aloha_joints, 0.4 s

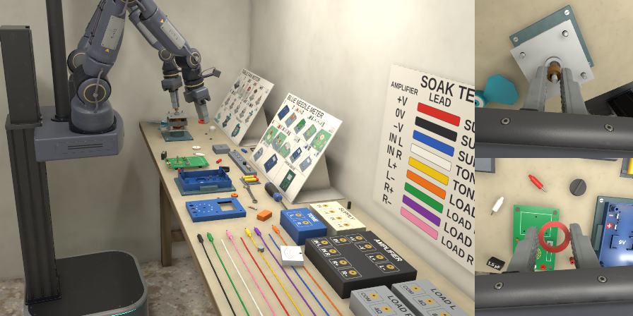R joints -3 18 -4 120 -34 29 19, 438 -230 193, 27 3 -96, 10 -100 0, 35. L joints -2 30 2 114 -31 32 -8, 440 178 145, 12 -9 -99, -58 -82 0, 15. Torso joints 575. Base. Camera -75 -1843 646, 35 87 -34, 93 -36 3
[-0.027, 0.532, 0.028, 1.996, -0.542, 0.564, -0.132, 0.13, -0.049, 0.320, -0.075, 2.088, -0.595, 0.514, 0.324, 0.32, 0.575, 0.000, 0.000, 0.000]

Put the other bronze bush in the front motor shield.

[-0.012, 0.519, 0.025, 2.029, -0.551, 0.498, -0.136, 0.00, -0.050, 0.320, -0.075, 2.088, -0.595, 0.514, 0.324, 0.01, 0.575, 0.000, 0.000, 0.000]
